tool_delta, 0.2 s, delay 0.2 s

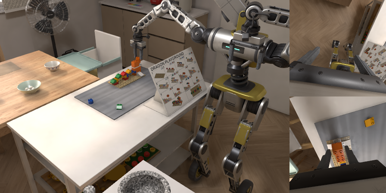R -56 784 1839, 0 100 0, 73 0 -68, 44. L 406 478 1053, 0 100 0, -74 0 67, 110. Base. Camera 924, -1 52 85, 100 1 0

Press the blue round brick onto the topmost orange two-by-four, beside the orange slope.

R450510469501499471500 L500500500 B500500500
